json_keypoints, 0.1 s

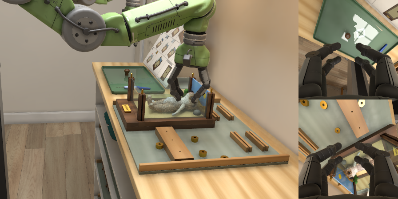R 461 -126 130, 1 4 -100, -87 49 2, 28, tips 18 -21 146, 18 22 146, -18 22 147, -18 -22 147. L 405 476 156, -8 -4 -100, 50 -87 0, 32, tips 19 24 147, 18 -24 146, -18 -24 147, -18 24 147. Base. Camera 108 -1015 455, 25 91 -34, 97 -24 7
{"right": {"points": [460.5, -130.6, 249.6, 481.8, -137.4, 129.3, 440.4, -114.0, 130.1], "thumb": [18.2, -21.5, 146.4], "index": [18.4, 22.1, 146.5], "middle": [-18.4, 22.0, 146.5], "ring": [-18.4, -22.0, 146.7]}, "left": {"points": [414.5, 481.4, 275.7, 418.4, 453.9, 156.2, 392.4, 498.6, 156.2], "thumb": [18.5, 23.6, 146.6], "index": [18.4, -24.0, 146.5], "middle": [-18.4, -24.5, 147.0], "ring": [-18.4, 24.1, 146.7]}, "base": [0.0, 0.0, 0.000]}

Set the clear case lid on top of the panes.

{"right": {"points": [482.9, -156.1, 220.9, 505.0, -165.9, 101.0, 466.9, -137.0, 101.1], "thumb": [18.1, -21.8, 146.2], "index": [18.4, 22.1, 146.4], "middle": [-18.4, 21.7, 146.5], "ring": [-18.4, -21.4, 147.0]}, "left": {"points": [414.7, 481.4, 275.7, 418.5, 453.8, 156.1, 392.6, 498.4, 156.1], "thumb": [18.5, 23.3, 146.6], "index": [18.4, -23.4, 146.3], "middle": [-18.4, -24.4, 147.0], "ring": [-18.4, 24.2, 146.7]}, "base": [0.1, 0.0, 0.000]}
